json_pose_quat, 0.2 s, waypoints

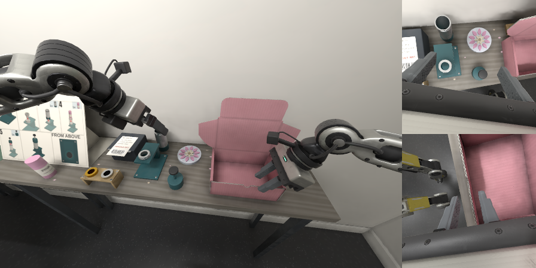R 363 -149 111, 1 45 -89, 100 -1 0, 34. L 430 197 243, 50 -18 -84, -34 -94 0, 110. Base. Head 6 39. Camera 125 9 472, 77 8 -63, 10 -100 0
{"right": {"position": [0.363, -0.149, 0.111], "rotation": [0.164, -0.693, -0.683, -0.166], "gripper": 0.034}, "left": {"position": [0.430, 0.197, 0.243], "rotation": [0.049, 0.946, -0.168, 0.274], "gripper": 0.110}, "base": [0.000, 0.000, 0.000], "head": [0.100, 0.681]}

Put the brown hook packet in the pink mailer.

{"right": {"position": [0.363, -0.149, 0.095], "rotation": [0.164, -0.693, -0.682, -0.166]}, "left": {"position": [0.430, 0.197, 0.244]}}
